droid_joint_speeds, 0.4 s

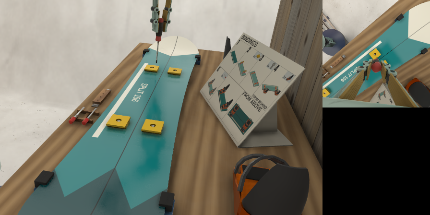R joints 52 35 83 1 65 -95, 543 -656 208, -2 3 -100, 67 -74 -4, 32. Torso joints 20. Base. Camera -765 -834 483, 88 10 -46, 14 -99 7

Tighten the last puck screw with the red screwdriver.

[-0.02, -0.04, 0.09, 0.02, -0.06, -1.49, 0.87, 0.000, 0.000, 0.000, 0.000]
